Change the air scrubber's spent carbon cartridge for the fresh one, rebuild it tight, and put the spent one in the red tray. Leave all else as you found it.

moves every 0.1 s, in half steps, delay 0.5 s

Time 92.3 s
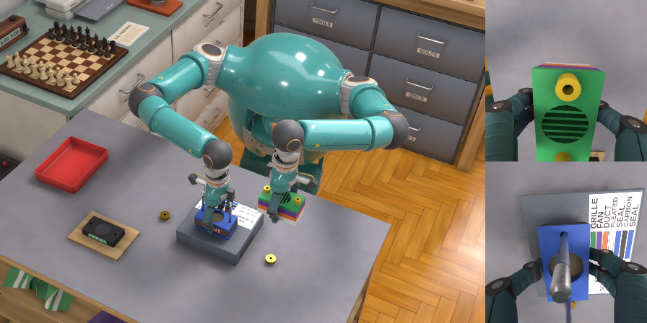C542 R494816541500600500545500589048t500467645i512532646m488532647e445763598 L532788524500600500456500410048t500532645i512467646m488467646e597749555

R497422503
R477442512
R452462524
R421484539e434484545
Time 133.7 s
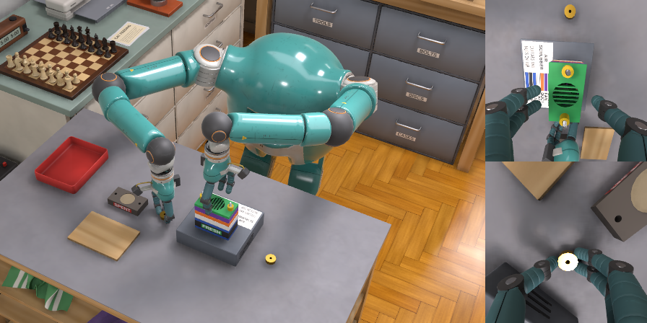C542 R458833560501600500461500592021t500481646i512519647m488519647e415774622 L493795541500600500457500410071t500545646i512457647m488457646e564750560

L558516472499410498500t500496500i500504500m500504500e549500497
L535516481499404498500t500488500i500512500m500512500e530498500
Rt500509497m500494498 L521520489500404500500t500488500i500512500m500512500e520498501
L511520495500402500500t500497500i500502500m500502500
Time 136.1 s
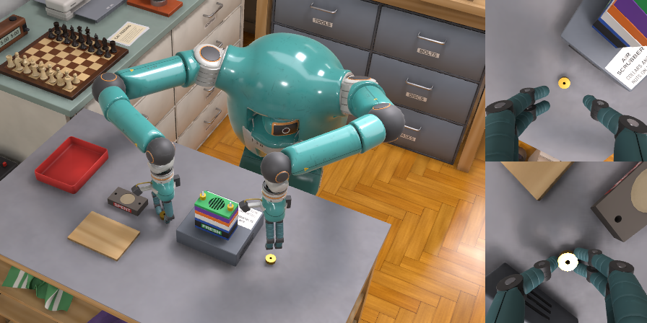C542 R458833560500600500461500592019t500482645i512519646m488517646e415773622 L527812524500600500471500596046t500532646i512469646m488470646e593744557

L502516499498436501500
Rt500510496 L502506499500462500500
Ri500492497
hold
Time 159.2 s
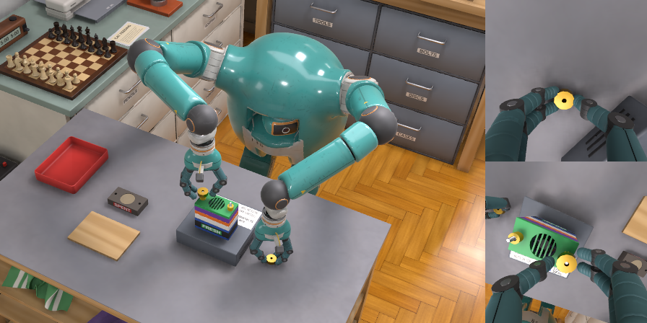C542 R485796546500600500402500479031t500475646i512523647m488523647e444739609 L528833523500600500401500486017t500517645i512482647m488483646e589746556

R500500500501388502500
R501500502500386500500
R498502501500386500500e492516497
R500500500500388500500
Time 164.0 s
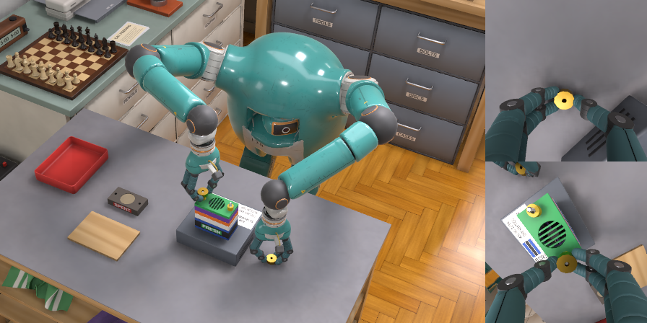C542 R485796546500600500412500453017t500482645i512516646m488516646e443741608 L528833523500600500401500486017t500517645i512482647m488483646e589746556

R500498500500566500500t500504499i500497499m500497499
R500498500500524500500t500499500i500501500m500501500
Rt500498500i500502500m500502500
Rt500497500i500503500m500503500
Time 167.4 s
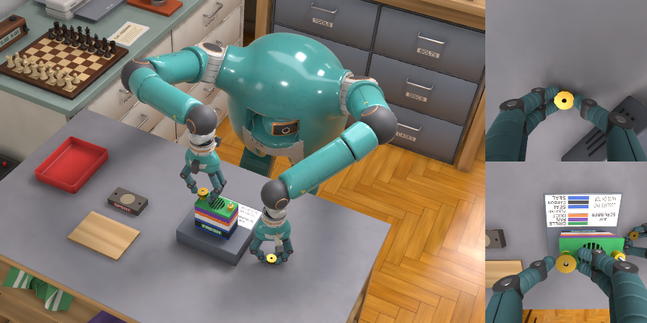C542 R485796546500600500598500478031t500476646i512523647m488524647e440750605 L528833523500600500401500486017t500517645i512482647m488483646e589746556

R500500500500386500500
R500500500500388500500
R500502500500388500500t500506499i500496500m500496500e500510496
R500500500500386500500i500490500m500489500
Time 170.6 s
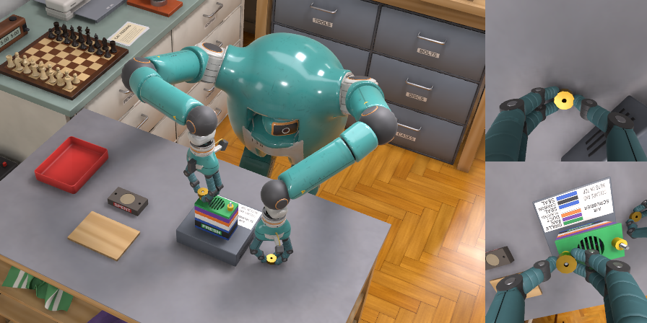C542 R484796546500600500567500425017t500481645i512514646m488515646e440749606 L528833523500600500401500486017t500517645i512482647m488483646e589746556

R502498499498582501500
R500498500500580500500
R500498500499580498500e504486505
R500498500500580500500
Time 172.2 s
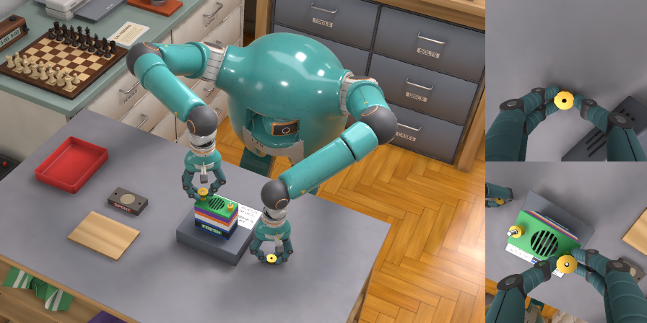C542 R485797546500600500400500493016t500482645i512515646m488516646e444739609 L528833523500600500401500486017t500517645i512482647m488483646e589746556

R500498500500528500500
R501498502500528500500
R500500500500496500500
hold
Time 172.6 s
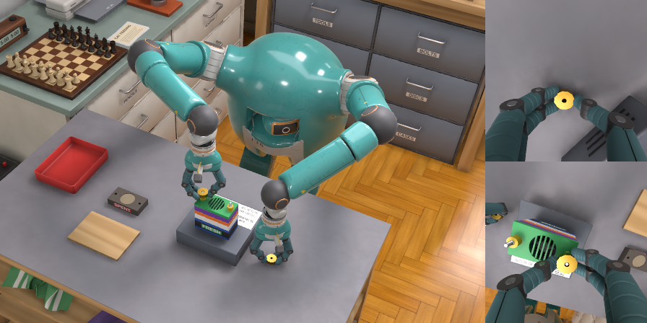C542 R485797546500600500401500511016t500482645i512515646m488516646e444738609 L528833523500600500401500486017t500517645i512482647m488483646e589746556

hold
hold
hold
R500500500500512500500t500517492i500489495m500486494
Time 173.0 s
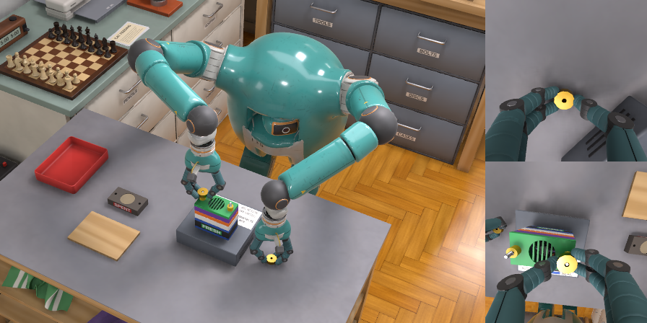C542 R485797546500600500404500528016t500482645i512515646m488516646e445737610 L528833523500600500401500486017t500517645i512482647m488483646e589746556

R500500500500522500500t500514494i500492497m500489496
R500500500500526500500
R500500500500528500500t500516493i500490496m500487495
R501500502500528500500t500518492i500488495m500485494
R500500500500496500500t500519491m500484493
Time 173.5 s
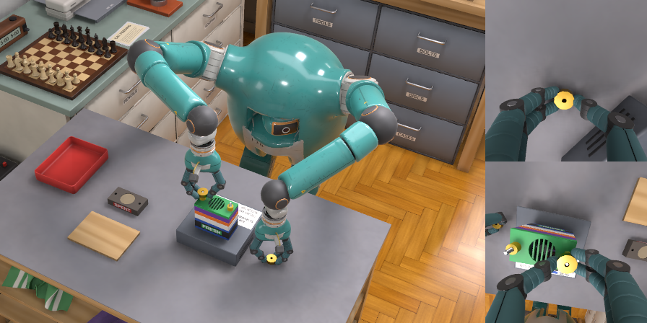C542 R485797546500600500402500522016t500482645i512515646m488516646e444738609 L528833523500600500401500486017t500517645i512482647m488483646e589746556

R500500500500484500500
Rm500484494
Rt500518492
hold
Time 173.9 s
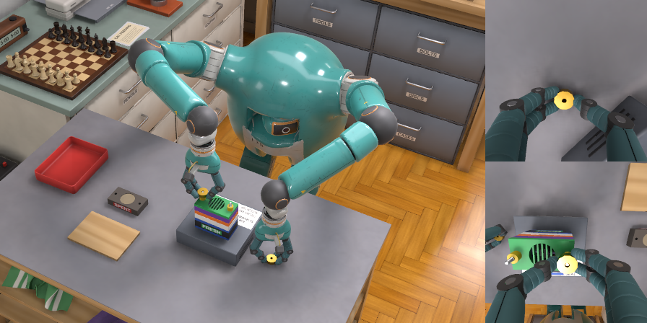C542 R485797546500600500408500540017t500482645i512515646m488517646e445737610 L528833523500600500401500486017t500517645i512482647m488483646e589746556

Rt500514495i500490497m500488496 L500498500
Rt500505498i500497499m500496499 L498486501
Rt500499500i500501500m500501500 L496468502
Rt500498500i500502500m500502500 L493440503
R500498500t500497500i500503500m500503500 L490414506
R500484500t500496500i500504500m500504500 L486396508e497458523
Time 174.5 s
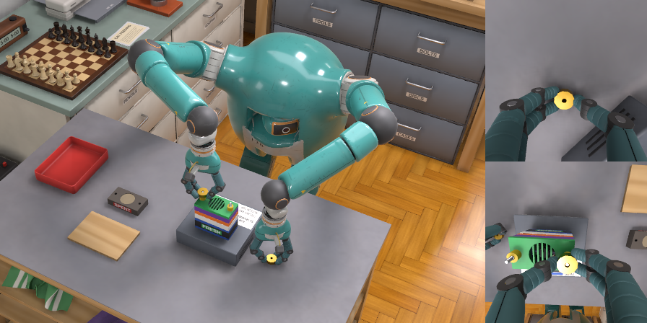C542 R485797546500600500407500536016t500483645i512515646m488517646e445738609 L528833523500600500401500486017t500517645i512482647m488483646e589746556

R499468503500498500500t500488500i500515500m500513500 L484390509e491456525
R487452510500488500500t500481500i500522500m500520500 L482386509e487460525
R467448516500474500500t500480500i500522500m500521500 L477390512e478466524
R439464530500448500500t500486500 L457410522500504500500e460472523
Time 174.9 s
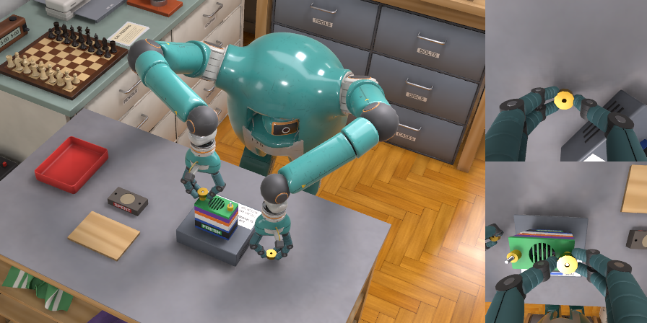C542 R485797546500600500407500536020t500480645i512516646m488518647e445737609 L528826523500600500401500486017t500517645i512482647m488483646e590743558

R414486542500426500500 L433434532500508500500
R394500552500414500500i500503500 L415462540499510498500
R388504555503408501500e423522564 L412488543499510498500
R390504554503406501500e432522567 L431504533500508500500
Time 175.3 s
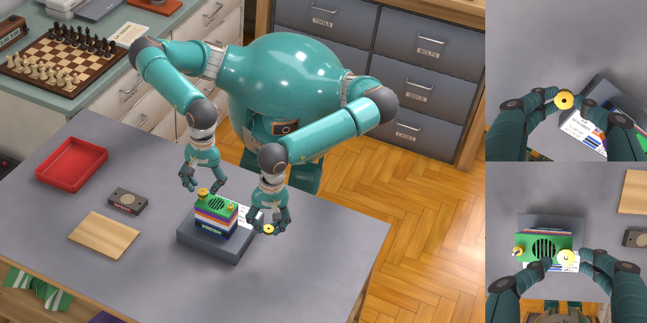C542 R484790546500600500405500533044t500469645i512529647m488530647e445735611 L524803525500600500401500486017t500517645i512482647m488483646e588734563

R392506553501404502500e438526569 L455512521
R398518551501412502500e443532567 L478518509
R408534544500422500500t500497500i500504500m500503500e450536562 L491518504
R431568533502446499500e461536546 L500514500
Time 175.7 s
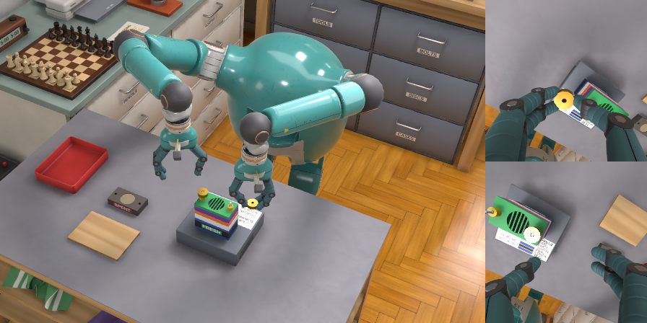C542 R467786555500600499401500484071t500455645i512543646m488544647e431737621 L512788531500600499400500491017t500517645i512482647m488483646e577731567

R455596523501470502500t500497500i500503500 L502506499
R473608513501488502500
R482602508
R489576505
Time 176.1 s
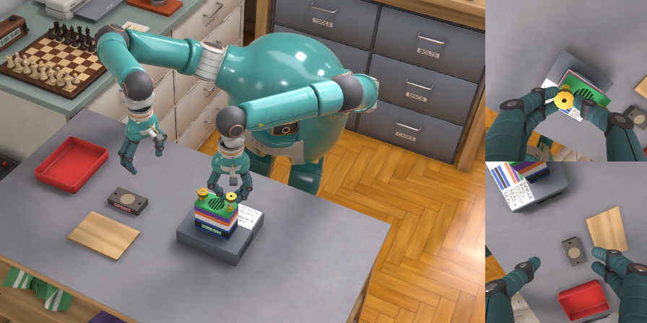C542 R444788566500600499433500426071t500455645i512543647m488544647e418743636 L501790537500600499400500494017t500517645i512482647m488483646e568732569

R494548502
R498522501
hold
hold
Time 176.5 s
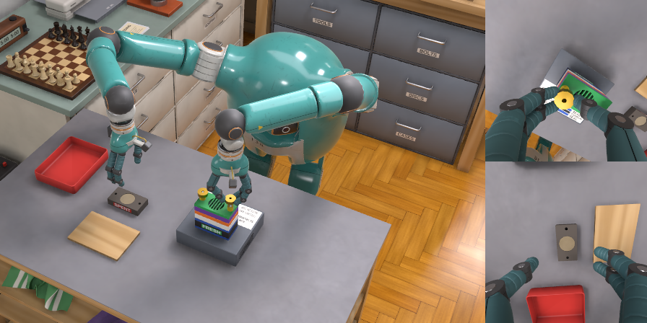C542 R432809572500600500456500410078t500452645i512547647m488546647e410753644 L501791537500600499400500494017t500517645i512482647m488483646e568732568

hold
L500504500
L502508499
L502510499
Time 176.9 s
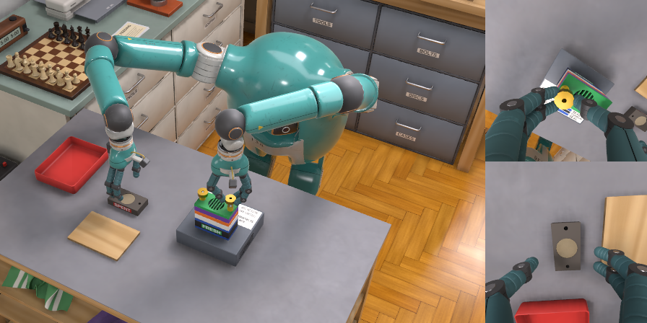C542 R431818573500600500455500410078t500452645i512547647m488547647e409755644 L501791537500600499400500494017t500517645i512482647m488483646e568732569

L500508500
L501508502
L501508502
L500508500
L500508500
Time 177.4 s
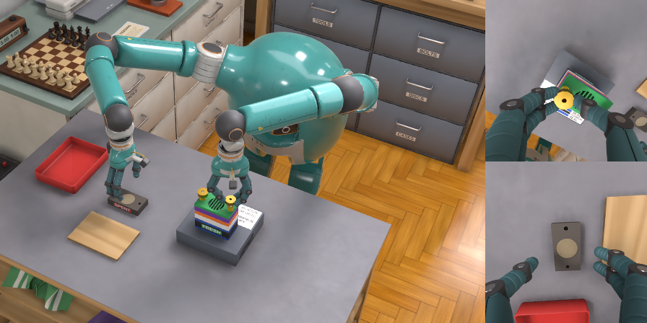C542 R431817573500600500455500410078t500452645i512547647m488547647e409755644 L501792537500600499400500494017t500517645i512482647m488483646e569733568

hold
L500500500
hold
L500500500
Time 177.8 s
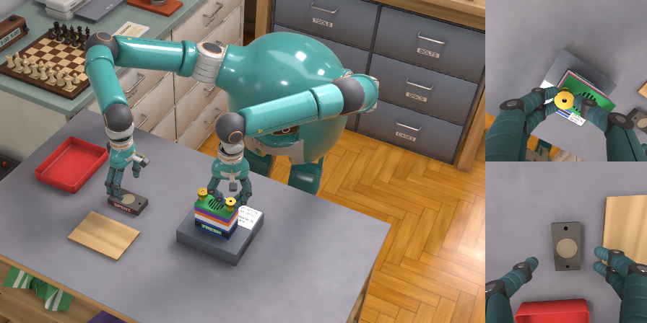C542 R431817573500600500455500411078t500452645i512547647m488547647e409755644 L501794537500600499400500494017t500517645i512483646m488483646e569733568

hold
hold
hold
L500502500502546499500
L500502500502592499500
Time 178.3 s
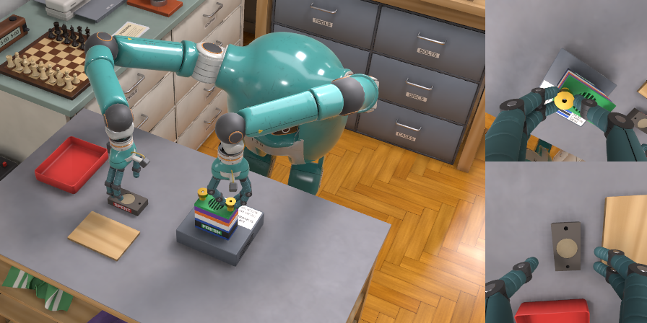C542 R431817573500600500455500411078t500452645i512547647m488547647e409755644 L501794537500600499400500494017t500517645i512483646m488484646e569733568

L503502501503610501500e509516485
L502502499503612501500
L502502499500612500500
L502502499500612500500e508516488
L502502499500612500500
L499502498502612499500e501516491
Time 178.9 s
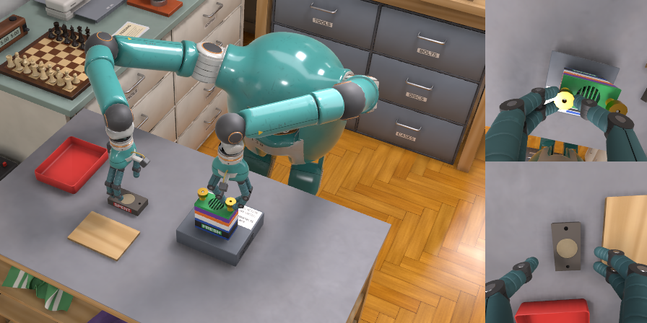C542 R431817573500600500455500410078t500452645i512547647m488547647e409755644 L501794537500600500411500546017t500517645i512483646m488484646e570736565

L499502498502612499500
L499502498500612500500
L499502498500614500500e503514492
L499502498502612499500
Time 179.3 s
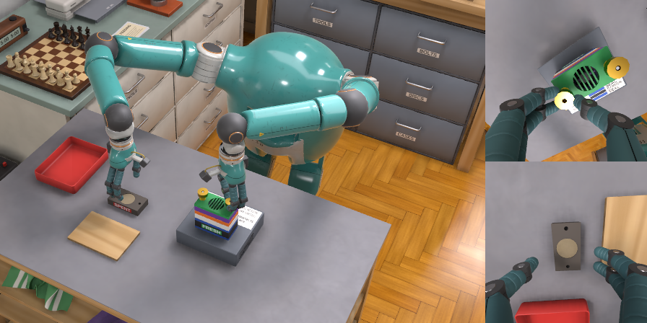C542 R431817573500600500455500411078t500452645i512547647m488547647e409755644 L501794537500600500473500596017t500517645i512483646m488484646e572740563

L497502499502610499500
L497502499500612500500e500512494
L497502499500612500500
L497502499502612499500
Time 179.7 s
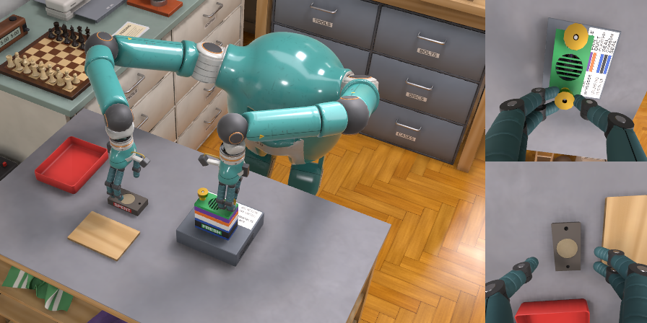C542 R431817573500600500455500411078t500452645i512547647m488547647e409755644 L502794537500600500544500590017t500517645i512483646m488484646e572743561

L496502500502612499500e496514495
L496502500502612499500
L496502500500612500500e497510497
L496502500500612500500
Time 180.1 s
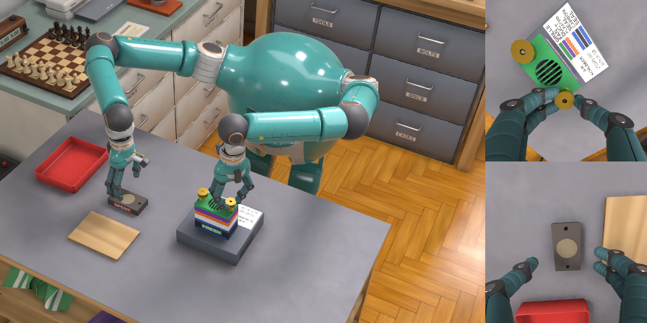C542 R431817573500600500455500410078t500452645i512547647m488547647e409755644 L502794536500600500596500529017t500517645i512483646m488484646e572745559

L496502502500612500500
L496502502502612499500e495508498
L496502502502612499500
L496502502502612499500
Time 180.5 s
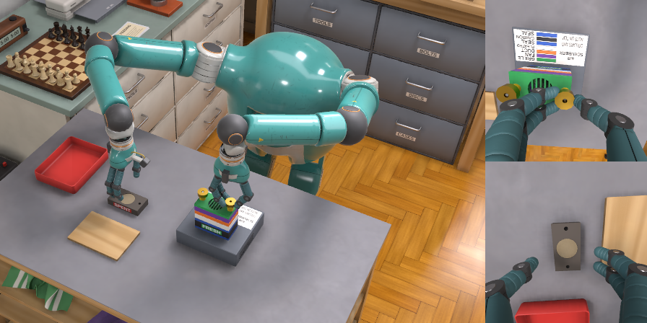C542 R431817573500600500455500411078t500452645i512547647m488547647e409755644 L502794536500600500586500449017t500517646i512483646m488484646e572748558

L497502503500612500500e497508497
L497502503500612500500
L497502503500612500500
L499504503502604499500t500488495i500509497m500508497e499506498
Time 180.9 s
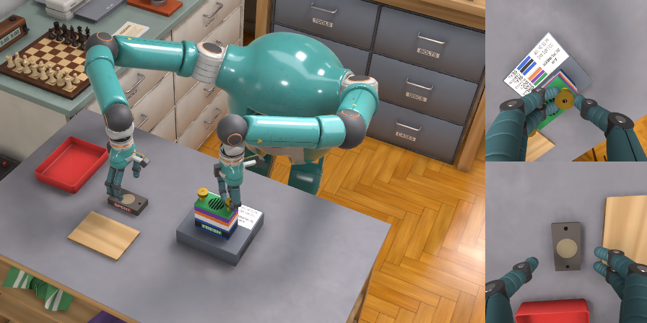C542 R431817573500600500455500411078t500452645i512547647m488547647e409755644 L501794536500600500521500402017t500517645i512483646m488484646e571751557

L499504503502566499500t500496499i500503499m500503499
L498502501500524500500t500501500i500499500m500499500
Lt500502500i500498500m500498500
Lt500503500i500497500m500497500
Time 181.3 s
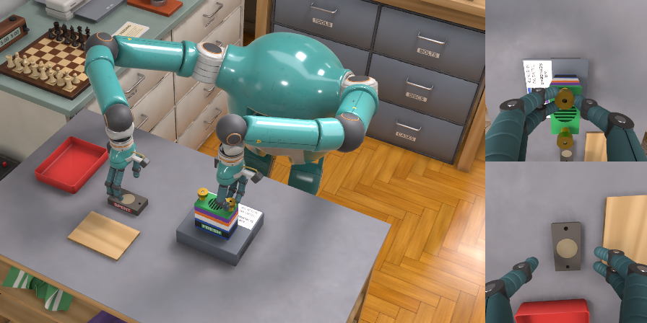C542 R431817573500600500455500410078t500452645i512547647m488547647e409755644 L501794536500600500442500418017t500517645i512483646m488484646e571753557

Lt500504500i500496500m500496500
Lt500505500i500495500m500494500
Lm500496500
Li500499500
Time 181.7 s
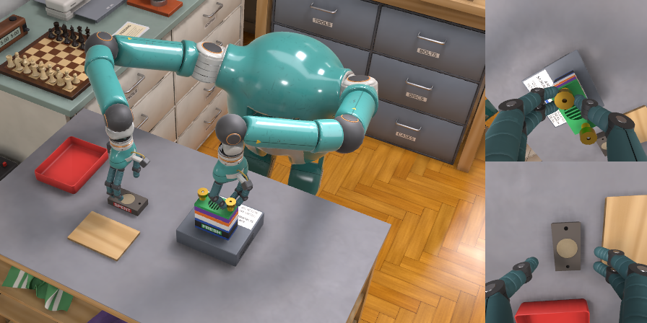C542 R431817573500600500455500411078t500452645i512547647m488547647e409755644 L501795536500600500415500447020t500519646i512481647m488482646e570754556

hold
hold
hold
L500500500500456500500
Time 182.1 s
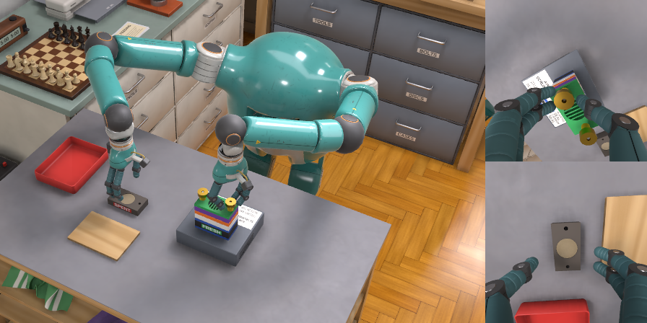C542 R431817573500600500455500411078t500452645i512547647m488547647e409755644 L501795536500600500415500447030t500524646i512476647m488477646e570754556

L500500500500410500500
L500500500500392500500
L500500500498390501500e502486504
L500500500498390501500
L503500501500390500500
L502500499500390500500e502490504
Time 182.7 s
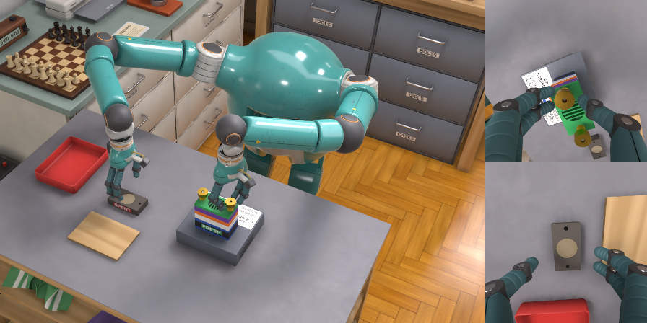C542 R431817573500600500455500410078t500452645i512547647m488547647e409755644 L501795536500600500429500430031t500525646i512476647m488476646e570754556

L502500499500390500500
L500500500500390500500e500484506
L500500500500390500500
L500498500498390501500
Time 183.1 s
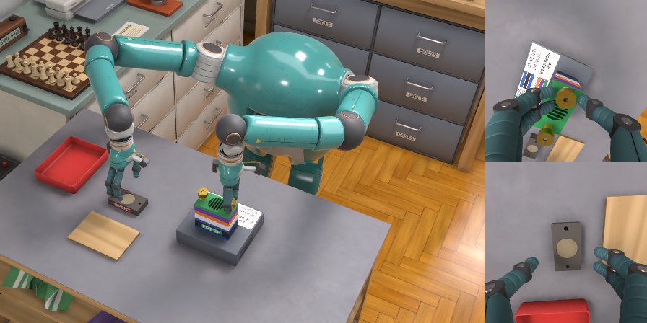C542 R431817573500600500455500411078t500452645i512547647m488547647e409755644 L501795537500600500502500400031t500525646i512476647m488476646e571752557

L502500499498392501500
L500500500500390500500e500486506
L500500500500390500500
L500500500500390500500
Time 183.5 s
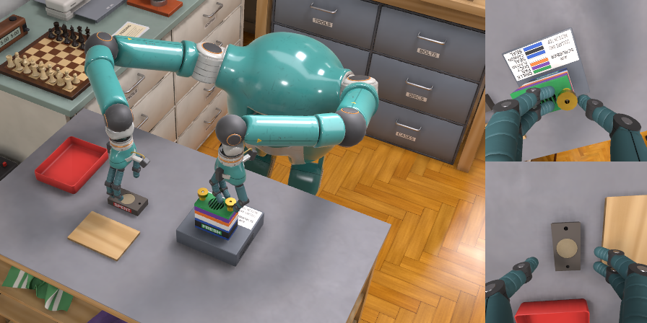C542 R431817573500600500455500411078t500452645i512547647m488547647e409755644 L501795536500600500574500433031t500525646i512476647m488476646e571750558

L500502500500390500500e499486507
L500500500498390501500
L501498502498392501500
L502500499500390500500e499484509
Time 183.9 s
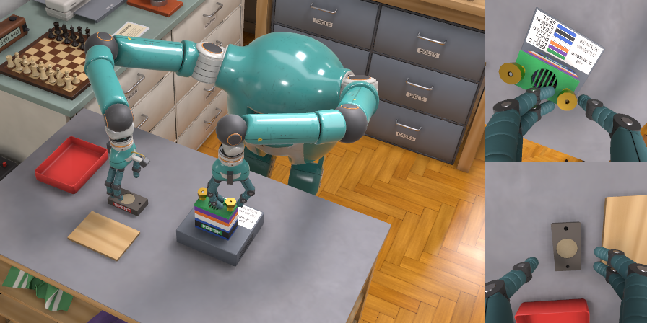C542 R431817573500600500455500411078t500452645i512547647m488547647e409755644 L501795536500600500600500508031t500525646i512476647m488476646e571747559

L500500500500390500500
L500500500498390501500
L500500500498390501500e499484509
L500500500500390500500
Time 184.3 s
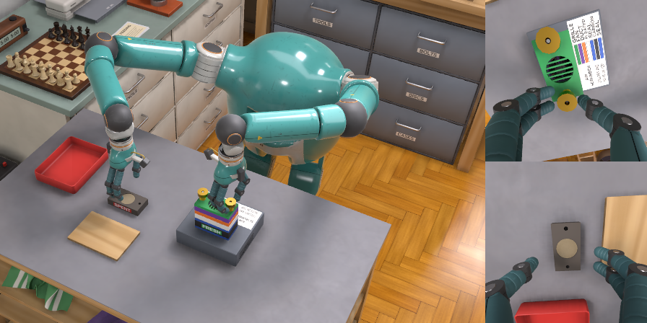C542 R431817573500600500455500410078t500452645i512547647m488547647e409755644 L501795537500600500555500583031t500525646i512476647m488476646e571744560

L500500500500390500500
L500500500498390501500e496480512
L500500500498390501500t500495500i500504500m500503500
L500498500498390501500t500489500i500511500m500511500
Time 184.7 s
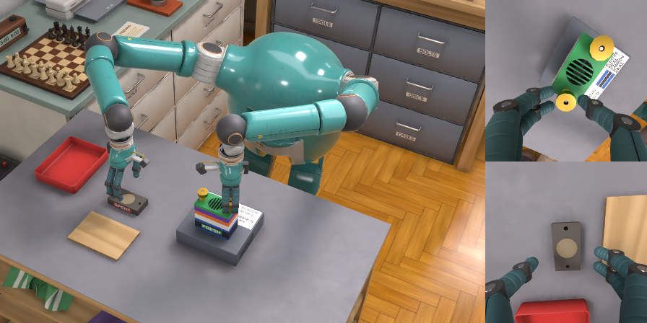C542 R431817573500600500455500411078t500452645i512547647m488547647e409755644 L501795536500600500487500599031t500525646i512476647m488476646e571741562

L502500499500398500500t500495498i500503499m500503499e495484513
L502500499500436500500t500491496i500506498m500506498
L502500499500484500500t500486493i500508496m500508496
L500500500500542500500i500509497m500509497
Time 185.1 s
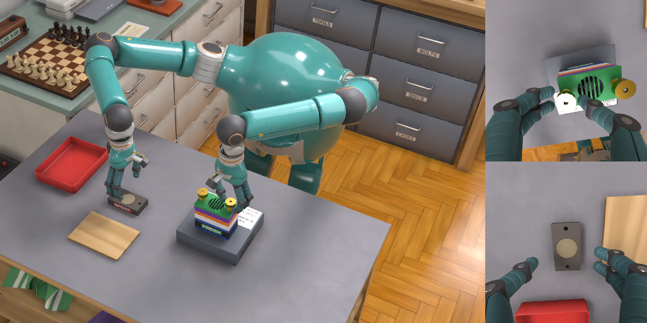C542 R431817573500600500455500411078t500452645i512547647m488547647e409755644 L501795536500600500414500550030t500524646i512477647m488477646e570737565

L502500499500588500500t500486495i500509497m500509498
L502498499500610500500e505514487
L502500499502614499500m500509497
L502500499502614499500
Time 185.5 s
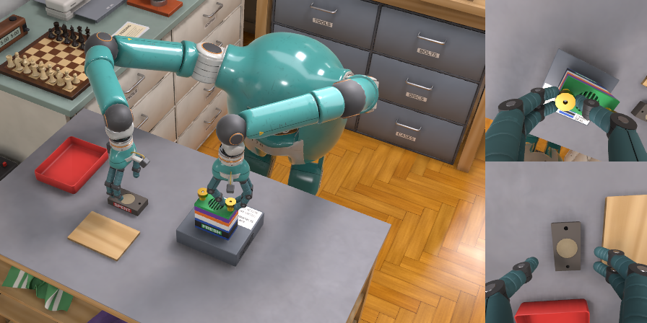C542 R431817573500600500455500411078t500452645i512547647m488547647e409755644 L501795536500600500400500506018t500518644i512483646m488483645e570735567

L501500497500614500500e504516490
L501500497500612500500
L499500498500612500500
L499500498502614499500e501514493
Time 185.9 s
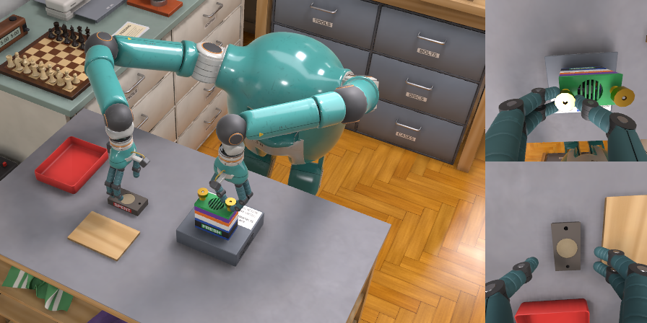C542 R431817573500600500455500411078t500452645i512547647m488547647e409755644 L501795537500600500422500563017t500518645i512484645m488484646e571737565

L499500498502612499500
L499500498500612500500
L499500498500614500500e501514493
L497500499500614500500
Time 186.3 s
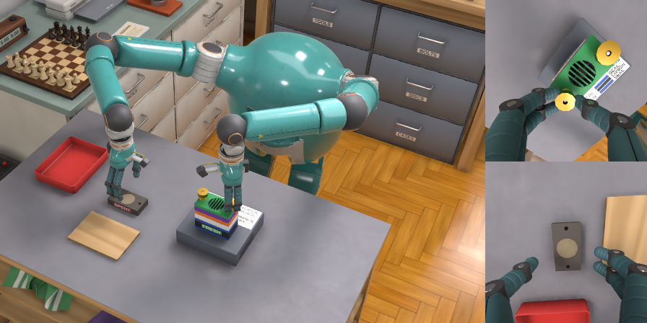C542 R431817573500600500455500410078t500452645i512547647m488547647e409755644 L501795537500600500505500600017t500518645i512484645m488484645e571742561

L497500499502612499500e496512495
L497500499502614499500
L497500499500614500500
L497500499500612500500e496510495
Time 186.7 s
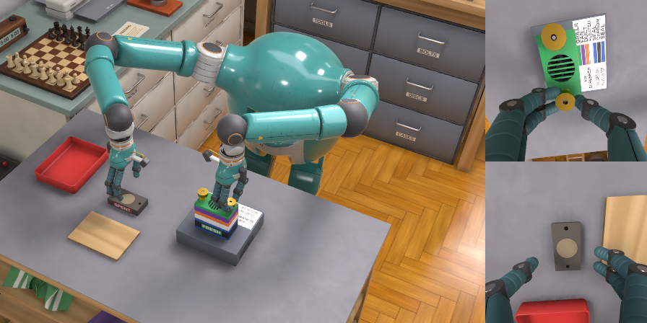C542 R431817573500600500455500410078t500452645i512547647m488547647e409755644 L502795537500600500577500563017t500518645i512484645m488484645e572745560

L496500502502614499500
L496500502502614499500
L496500502502614499500e499510498
L496500502500614500500
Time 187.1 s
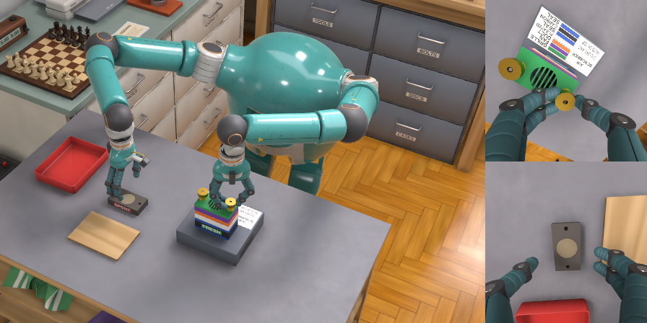C542 R431817573500600500455500411078t500452645i512547647m488547647e409755644 L502795536500600500600500496017t500518645i512484645m488484645e572747559

L496500502500614500500
L499500503502614499500e497508497
L499500503502614499500
L499500503502614499500
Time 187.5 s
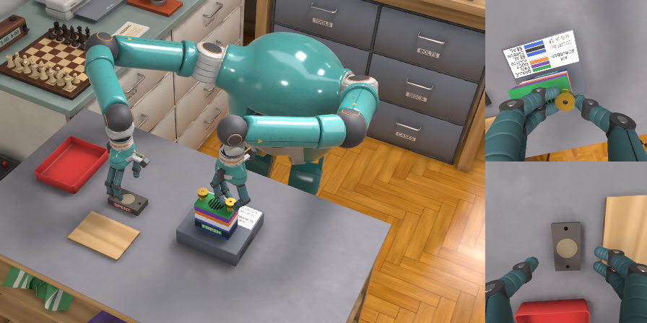C542 R431817573500600500455500411078t500452645i512547647m488547647e409755644 L502795536500600500564500423017t500518645i512484645m488484645e572750557

L499500503500614500500e501508497
L499500503500614500500
L499500503502606499500t500489496i500506499m500507498
L501500502502566499500t500496499i500502500m500502500
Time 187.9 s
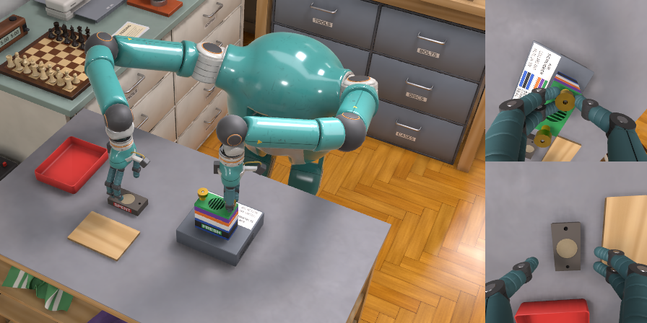C542 R431817573500600500455500410078t500452645i512547647m488547647e409755644 L502795536500600500486500401017t500518645i512484645m488484645e571752557

L501500502500526500500t500501500i500499500m500499500
Lt500502500i500498500m500498500
Lt500503500i500497500m500497500
Li500497500m500497500
